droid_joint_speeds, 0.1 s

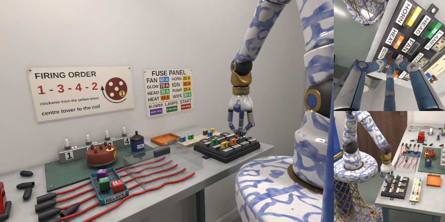R joints 18 13 16 129 -8 36 -14, 410 -26 80, 4 -2 -100, 95 30 3, 0, tips 0 -11 144, 6 4 143, -3 4 145. Torso joints 543. Base. Camera -212 417 304, 96 -24 -17, -25 -97 -6

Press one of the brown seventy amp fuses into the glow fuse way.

[-0.01, -0.04, -0.01, 0.17, -0.07, -0.30, -0.01, 0.65, 0.000, 0.000, 0.000, 0.000, 0.000, 0.000, 0.000, 0.000, 0.000, 0.000, 0.000, 0.000, 0.00]
